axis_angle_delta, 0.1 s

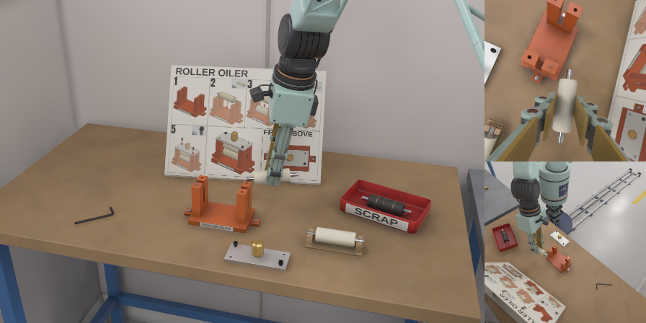R 545 -629 111, 18 -10 -98, 28 -95 15, 31. Camera 301 474 721, 25 -85 -46, -96 -28 0

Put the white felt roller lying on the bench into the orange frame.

position: 1.3 0.8 2.5; rotation: -0.82 0.50 -0.30 6.8; gripper: 0.0
